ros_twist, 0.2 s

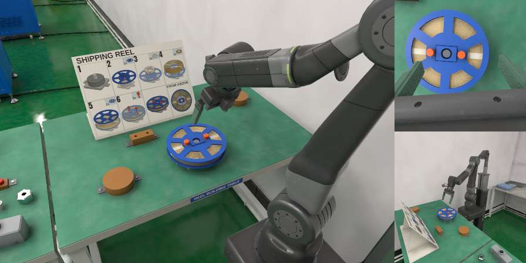R 431 33 978, 39 6 -92, 14 -99 0, 110. Base. Camera -178 408 1464, 69 -37 -62, -46 -89 2

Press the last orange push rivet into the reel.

twist: {linear: {x: -0.005, y: -0.001, z: 0.025}, angular: {x: 0.00, y: 0.00, z: 0.00}}
gripper: {position: 0.110}
cmd_vel: {linear: {x: 0.000, y: 0.000}, angular: {z: 0.00}}
